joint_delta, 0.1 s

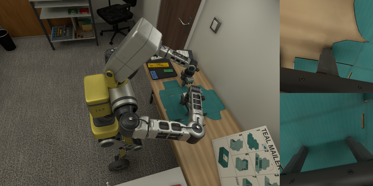R joints 84 22 -95 84 85 -82 63, 481 -73 15, 1 0 -100, -1 -100 0, 90. L joints 86 17 -99 55 93 -80 38, 572 129 12, 0 0 -100, -1 -100 0, 0. Torso joints 370. Base. Camera -23 -491 919, 21 55 -81, 96 -27 7

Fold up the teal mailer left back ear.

R488499494492494514495501 L497509519501514508488500 T499 B500500500
